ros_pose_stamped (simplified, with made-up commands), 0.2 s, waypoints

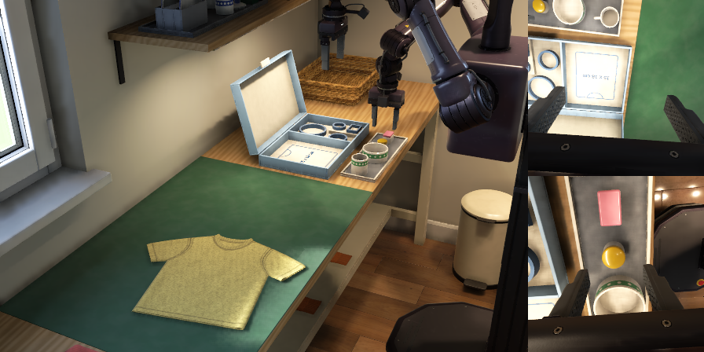R 398 -244 99, 0 0 -100, -100 0 0, 59. L 504 -18 375, 0 0 -100, 0 100 0, 110. Base. Camera -148 1720 954, 40 -79 -46, -90 -44 -2
right_pose: {position: {x: 0.3984, y: -0.2440, z: 0.0986}, orientation: {x: -0.707, y: 0.708, z: -0.002, w: 0.001}}
right_gripper: {position: 0.0588}
left_pose: {position: {x: 0.5035, y: -0.0178, z: 0.3750}, orientation: {x: 0.000, y: -1.000, z: -0.001, w: 0.001}}
left_gripper: {position: 0.1100}
base: {forward: 0.0000, left: 0.0000, turn_left: 0.000}

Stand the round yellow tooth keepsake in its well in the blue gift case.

right_pose: {position: {x: 0.3984, y: -0.2440, z: 0.0836}, orientation: {x: -0.707, y: 0.707, z: -0.001, w: -0.003}}
right_gripper: {position: 0.0542}
left_pose: {position: {x: 0.5029, y: -0.0182, z: 0.3742}, orientation: {x: 0.000, y: -1.000, z: -0.001, w: 0.000}}
base: {forward: -0.0002, left: -0.0004, turn_left: 0.000}
